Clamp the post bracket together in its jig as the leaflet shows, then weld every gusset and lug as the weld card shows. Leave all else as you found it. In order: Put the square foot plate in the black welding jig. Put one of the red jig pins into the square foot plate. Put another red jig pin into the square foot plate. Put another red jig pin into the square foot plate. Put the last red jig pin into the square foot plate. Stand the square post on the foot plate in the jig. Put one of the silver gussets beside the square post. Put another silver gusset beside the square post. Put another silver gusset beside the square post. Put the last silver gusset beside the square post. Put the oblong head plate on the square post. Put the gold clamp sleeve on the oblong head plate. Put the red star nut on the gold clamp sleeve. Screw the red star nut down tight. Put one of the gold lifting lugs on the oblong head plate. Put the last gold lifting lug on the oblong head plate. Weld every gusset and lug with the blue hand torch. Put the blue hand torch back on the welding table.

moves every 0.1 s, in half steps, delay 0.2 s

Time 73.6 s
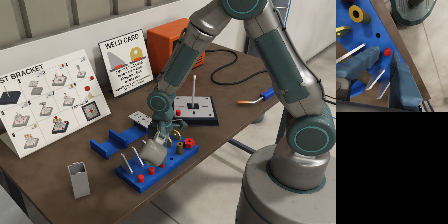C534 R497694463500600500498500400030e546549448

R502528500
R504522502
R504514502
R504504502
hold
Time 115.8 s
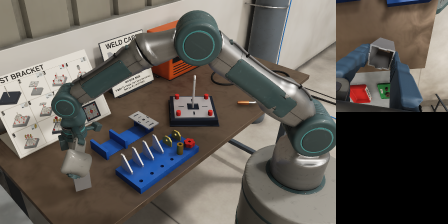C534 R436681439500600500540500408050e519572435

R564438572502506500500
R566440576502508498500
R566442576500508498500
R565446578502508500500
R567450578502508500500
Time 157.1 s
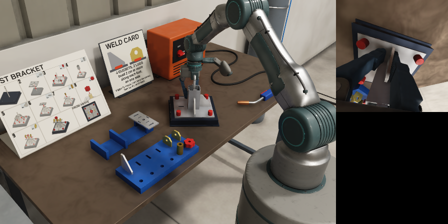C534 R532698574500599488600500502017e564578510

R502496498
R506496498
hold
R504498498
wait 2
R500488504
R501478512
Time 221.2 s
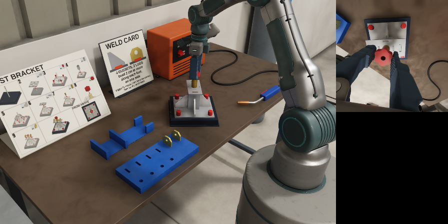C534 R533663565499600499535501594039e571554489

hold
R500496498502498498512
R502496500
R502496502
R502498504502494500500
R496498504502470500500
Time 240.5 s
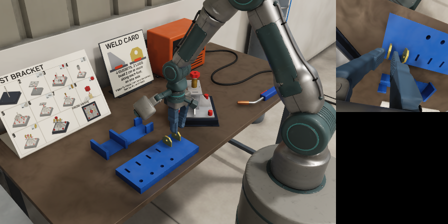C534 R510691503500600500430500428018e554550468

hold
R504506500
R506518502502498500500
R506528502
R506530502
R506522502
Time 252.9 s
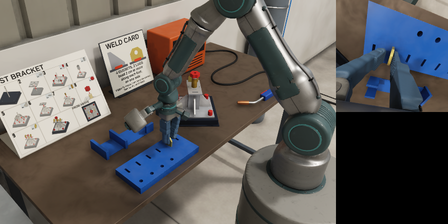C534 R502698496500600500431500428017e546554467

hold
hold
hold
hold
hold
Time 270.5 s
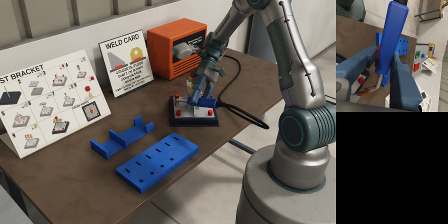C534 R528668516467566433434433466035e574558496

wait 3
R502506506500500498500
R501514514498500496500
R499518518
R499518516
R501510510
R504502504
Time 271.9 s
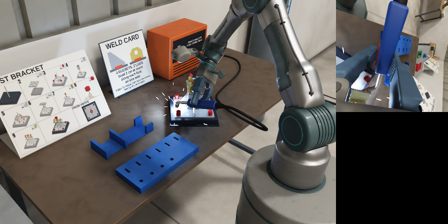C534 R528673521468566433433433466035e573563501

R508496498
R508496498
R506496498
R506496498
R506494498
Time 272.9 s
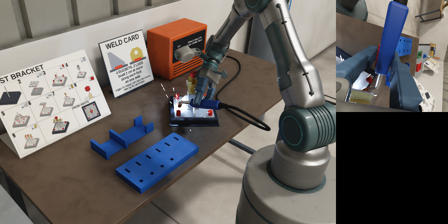C534 R531673521468566433433433466035e575563501

R506496498
R506496498
R506496498
R506496498
R506496498
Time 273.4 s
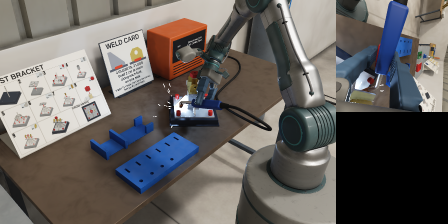C534 R533673521468566433433433466035e576562501

R506496498
R506496498
R506494498
R506494498
R506496498
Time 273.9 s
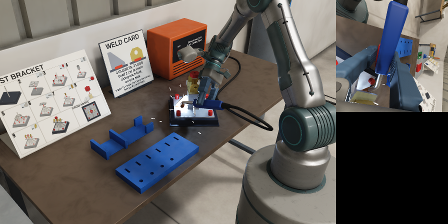C534 R534673521468566433433433466035e576562501

R506496498
R506496498
R506494496
R503488488
R501480482
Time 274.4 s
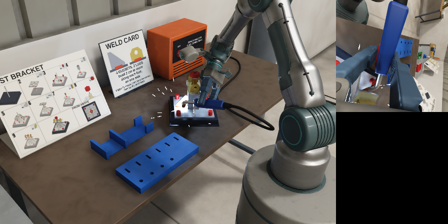C534 R535673521468566433433433466035e577562501

R501476478
R501476480
R501484486
hold
R500496498
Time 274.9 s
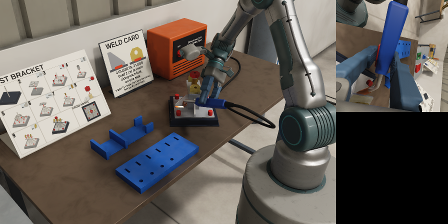C534 R536669517468567433433434466035e578558497

hold
hold
R503486484500500498500
R506476466
R515460443500496494500
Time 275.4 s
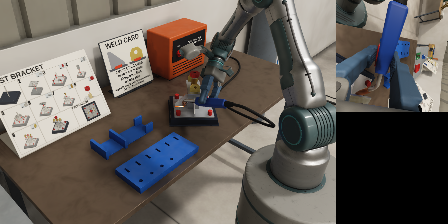C534 R536669517468566433433433466035e578558497

R528450434498492492500
R552450443499484484500
R574462468499478478500
R581484511500474474500
R577504545497476476500
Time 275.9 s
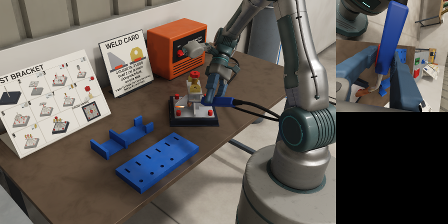C534 R542660504476568431432438462035e581549485

R558520568497482480500
R538526572499488486500
R521524557
R508516539502498496500
R503506516
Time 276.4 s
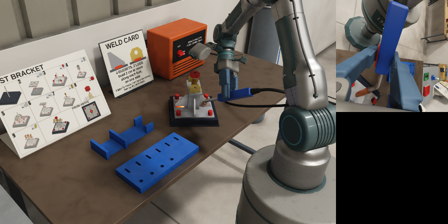C534 R558661515500570428429449450035e580554492

hold
hold
hold
R500496500
hold
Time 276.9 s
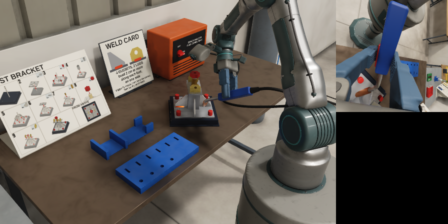C534 R559664520502570429429451449035e580557496

hold
hold
hold
hold
hold
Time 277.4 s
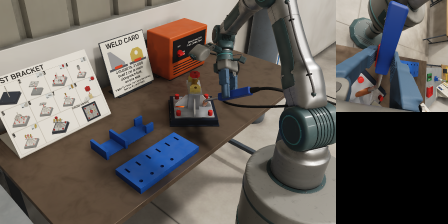C534 R559664520502570429429451449035e580557496

R500506506500498498500
R501514516
R499520520
R501516520
R501512512
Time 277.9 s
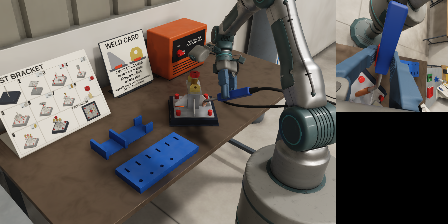C534 R559666522503570429430451449035e579559498

R502504506
R504498500
R504496500
R506496498
R506496498
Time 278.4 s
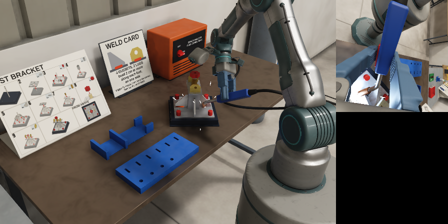C534 R560669525503570429430451449035e579562502

R506496498
R506496498
R506496498
hold
R504494498
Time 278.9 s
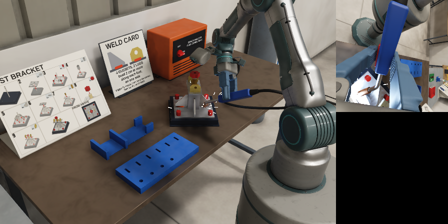C534 R561670525503570429430451449035e579562502

R506496496
R506496496
R506496498
hold
R506496498
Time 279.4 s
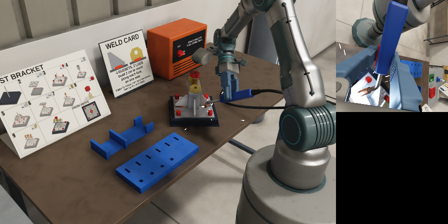C534 R562670525503570429430451449035e580562502

R506496498
R506496498
R504494498
R506496498
R506496498
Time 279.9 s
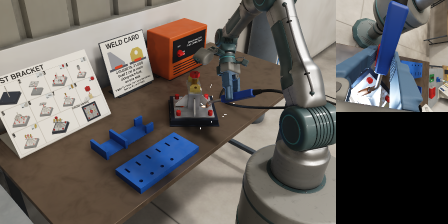C534 R564670525503570429430451449035e581561502

R506496498
R504494496
R504496496
R506496498
R506496498
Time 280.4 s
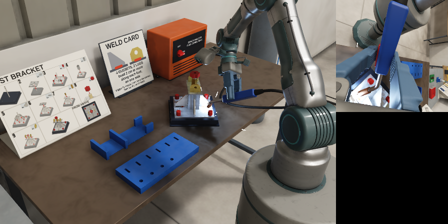C534 R565669525503570429430451449035e581561502

R506496498
R504496498
R504494498
R504494496
R503488488
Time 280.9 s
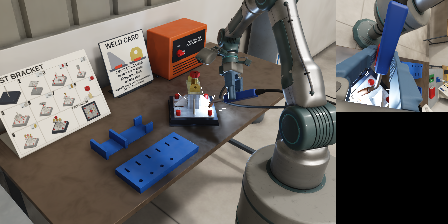C534 R567670525503570429430451449035e582561502

R501480482
R499474478
R499476480
R499484486
hold
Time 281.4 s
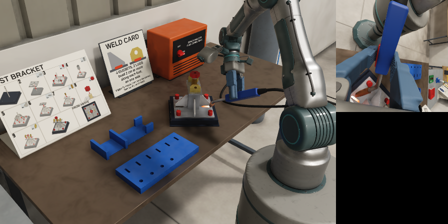C534 R567667523503571429430451449035e583558499

R500496498
hold
hold
R509486487500498500500
R514474475502496500500
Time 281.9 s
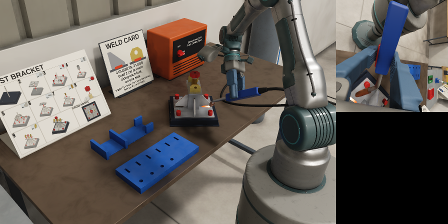C534 R567665521503570429430451449035e583557497

R516452459502488498500
R509430452502480498500
R491414457502472498500
R472410472502468498500
R452422495500468498500
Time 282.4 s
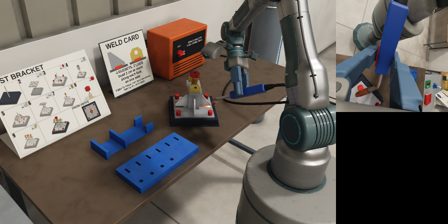C534 R570657514508571431434451442035e584550488

R443442513500474500500
R451468519500484500500
R467486516
R485494509
R496496504500500500500
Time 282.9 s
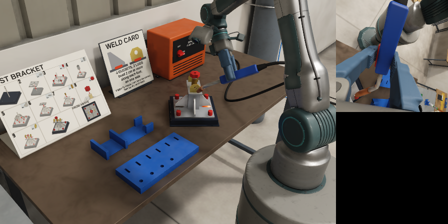C534 R559641514525573436451453427035e578547480

hold
hold
hold
hold
hold
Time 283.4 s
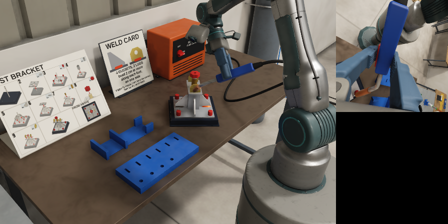C534 R557641515525573436451452427035e576548481

hold
hold
hold
R498504506
R495512516
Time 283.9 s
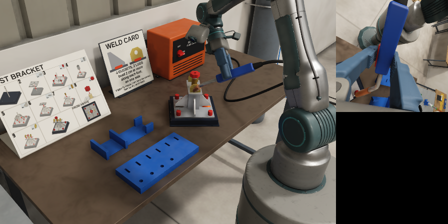C534 R557641515525573436451452427035e576548481

R495516522
R495516522
R497510512
R500504506
hold
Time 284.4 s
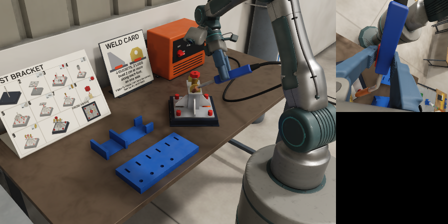C534 R556644519525572436451452427035e575551485

R504498498
R506496498
R508496498
R506496498
R506496498
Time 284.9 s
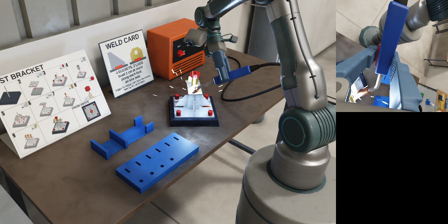C534 R556645520525573436451452427035e575551486

R506494498
R506494498
R506496498
R506496498
R506496498
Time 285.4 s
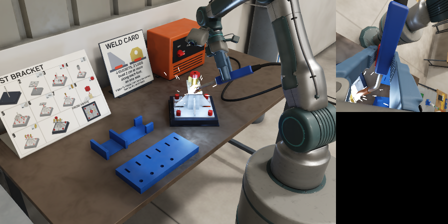C534 R557645520525573436451452427035e575551486

R506496498
R506496498
R506494498
R506494498
R506496498
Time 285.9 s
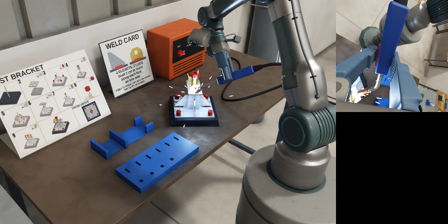C534 R559646520525573436451452427035e576551486

R506496498
R506496498
R506496498
R506496498
R506494498
